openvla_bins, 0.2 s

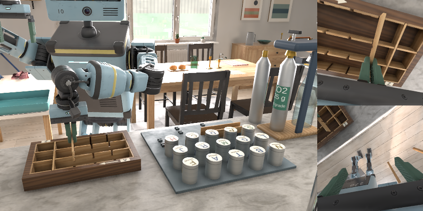R -525 -247 966, -1 94 35, -100 -2 2, 110. L -286 110 861, -4 91 42, -95 10 -30, 4. Base. Camera 505, 1 -94 -35

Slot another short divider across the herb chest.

128 128 128 128 128 128 255 127 135 131 128 128 128 0 128 128 128
